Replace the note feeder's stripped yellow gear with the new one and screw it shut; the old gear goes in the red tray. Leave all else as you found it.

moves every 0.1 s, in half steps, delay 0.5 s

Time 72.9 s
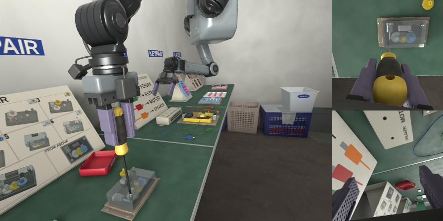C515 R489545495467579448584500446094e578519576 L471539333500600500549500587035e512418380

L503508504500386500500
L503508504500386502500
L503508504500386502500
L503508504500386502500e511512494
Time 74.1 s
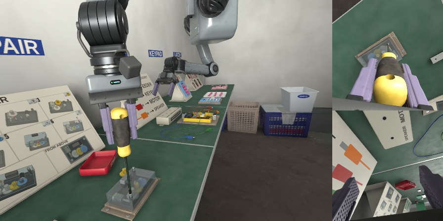C515 R489545495467579448584500446094e578518576 L471538333501600500413500451035e524428372

L500508500498386502500e506506497
L500508500498386502500e506506497
L500508500498386502500e506506497
L502508500498386502500e511514494
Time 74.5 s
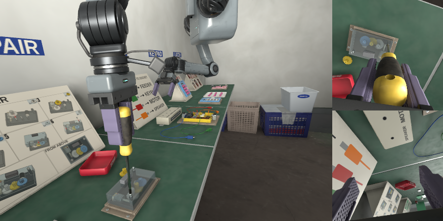C515 R489545495467579448584500446094e578519576 L471538334501600500481500402035e523428372

L502508500498386502500e513516493
L502506500498394500500e511518494
L502498500498434500500
L504490499498484502500
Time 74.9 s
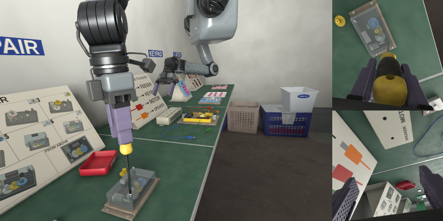C515 R489545495467579448584500446094e578519576 L471538334501600500562500421035e523428372

L502488498500542500500
L500494498500590498500
L496498501500608500500
L500500502500612500500
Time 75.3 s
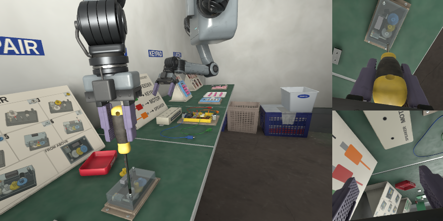C515 R489545495467579448584500446094e578519576 L471538334501600500599499488035e525431371

L502498500500612500500
L500498500500612500500
L500500500500612500500
L500500500500610500500
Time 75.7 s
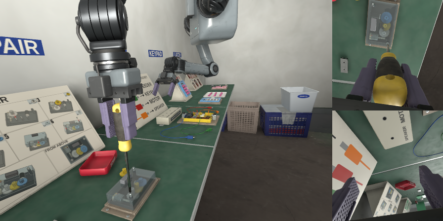C515 R489545495467579448584500446094e578519576 L471537334500600500586500449035e525429371

L500500502500612498500
L500498500500612500500
L500498500500612500500
L500500500500612500500
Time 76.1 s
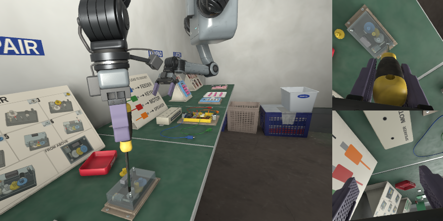C515 R489545495467579448584500446094e578519576 L471537334500600500517500401035e523425373

L500500500500610500500
L502500498500610500500
L500500498500612500500
L500500500500612500500
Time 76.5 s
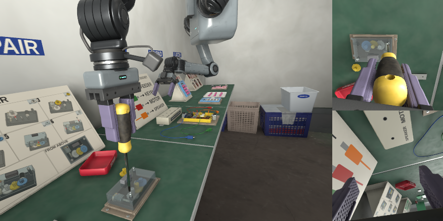C515 R489545496467579448584500446094e578519576 L471537334500600500437500423035e519420375

L500500500500612500500e466492525
L500500500500612502500e477496517
L498498500500610502500e493498505
L500498498500610500500e502500500
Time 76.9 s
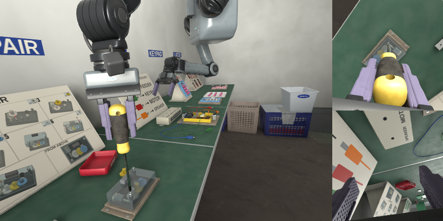C515 R489545495467579448584500446094e578519576 L471537334500600500400500498035e514417379

L500500498500612500500e498502500
L500500500500612500500e498500500
L500500500500612500500e500500500
L498500500500612500500e502502498
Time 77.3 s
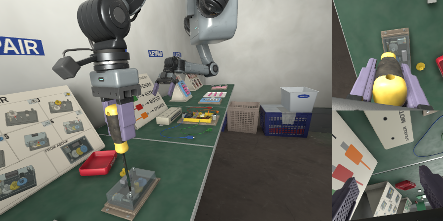C515 R489545496467579448584500446094e578519576 L471537334500600500433500574035e507415384

L500500500500612500500e500500500
L498498500500612500500e502498500
L500498500500612500500e498498502
L500500500500612500500e493500505
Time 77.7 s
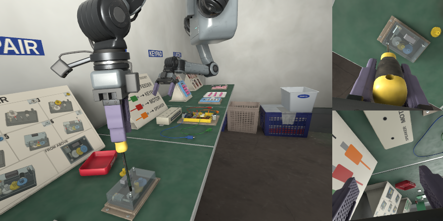C515 R489545496467579448584500446094e578519576 L471537334500600500512500599035e507415384

L500500502500612500500
L500500502500604500500
L500500500500564500500
L500500500500522500500
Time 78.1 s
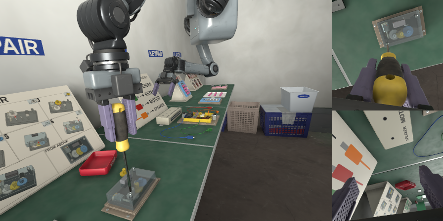C515 R489545495467579448584500446094e578519576 L471537334500600500583500555035e507415384

hold
hold
L500508498
L502518498500492500500
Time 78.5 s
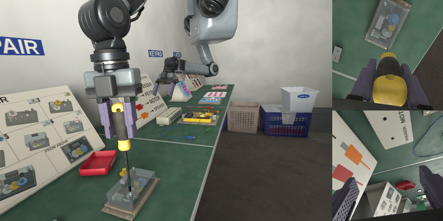C515 R489545496467579448584500446094e578519576 L471537334500600500598500480035e504415386

L502514498500452500500
L500508500500410500500
L502508500498390500500
L502508500498386500500
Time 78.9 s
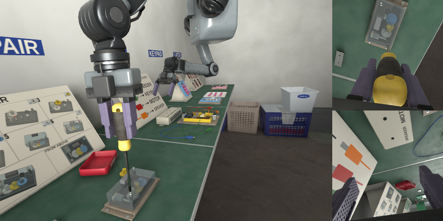C515 R489545495467579448584500446094e578519576 L471537334500600500597500476035e503416387

L504508499498386502500
L504508499498386502500
L504508499498386502500
L504508499498386500500
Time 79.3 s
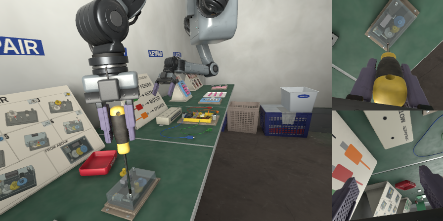C515 R488545495467579448584500446094e578519576 L471538333501600500598499521035e505417385

L504508499500386500500
L504508499498386502500e536526475
L504508501498386502500
L504508501500386500500
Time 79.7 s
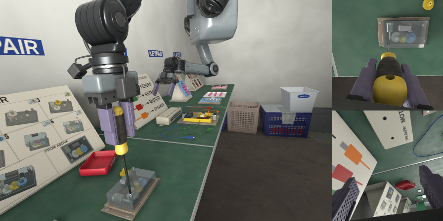C515 R489545495467579448584500446094e578519576 L471538333500600500548500588035e512418380

L502508502500386500500
L503508504500386500500
L503508504498386502500
L503508504500386502500
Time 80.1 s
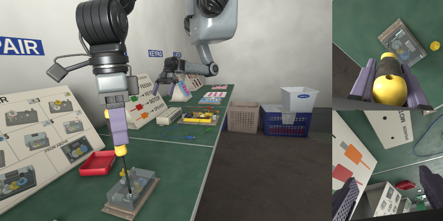C515 R489545495467579448584500446094e578519576 L471538333500600500464500593035e518422376

L502508502500386502500e506508497
L500508502500386502500e500500500
L501508504500386500500e500500500
L500508502498386500500e500502500
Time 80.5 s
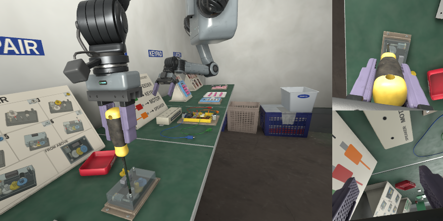C515 R489545495467579448584500446094e578519576 L471538333501600500406501534035e522426373

L500508502498386502500e506506497
L500508502498386502500e506506497
L500508500498386502500e500500500
L500508500498386502500e498502500
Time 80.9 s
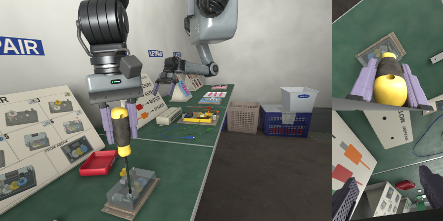C515 R489545495467579448584500446094e578519576 L472538333501600500413501451035e524428372

L500508500498386500500e506506497
L500508498498386500500e506506497
L500508498498386502500e506508497
L502508498496388501500e511516494
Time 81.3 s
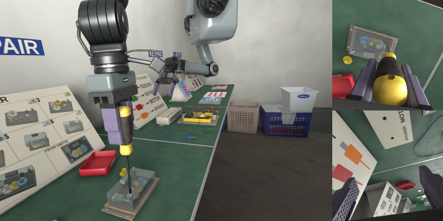C515 R489545495467579448584500446094e578519576 L471538334501600500481501402035e524428372

L502508500496388501500
L504506497496394501500
L504496497498432500500
L504488497498484500500
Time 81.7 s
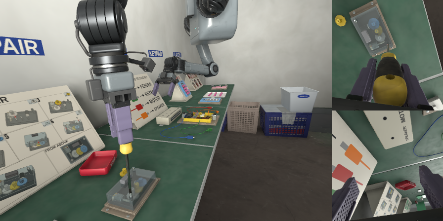C515 R489545495467579448584500446094e578519576 L471538334501600501562501422035e523428372

L502488498498544500500
L500494500500592500500
L498498502500612500500
L498500502500616500500
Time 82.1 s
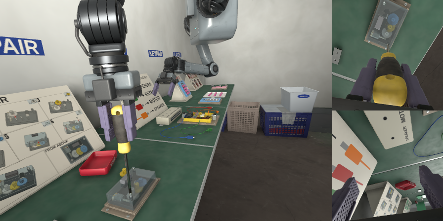C515 R489545495467579448584500446094e578519576 L471538334500600501599500488035e525431371

L500500500500616500500
L500500500500614500500
L500498500500614500500
L500498500500616500500
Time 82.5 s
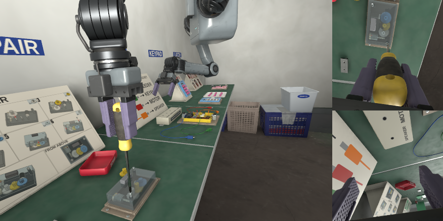C515 R489545495467579448584500446094e578519576 L472536333500600500585500448035e526430371

L500500500500616500500
L500500500500614500500
L500500500500614500500
L500500498498616500500
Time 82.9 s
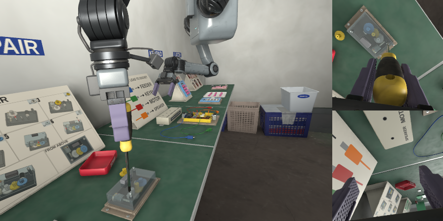C515 R489545495467579448584500446094e578519576 L471536334500600500514500401035e524425372

L502500498498616500500
L500498500500614500500
L500498500500614500500
L500500498500614500500
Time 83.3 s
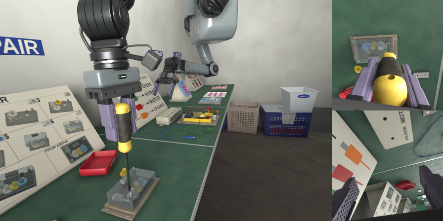C515 R489545495467579448584500446094e578519576 L471536334500600500432500427035e520421375

L500500498500616500500
L500500500500616500500
L500500500500616500500e484498511
L498498500500614500500e498500500
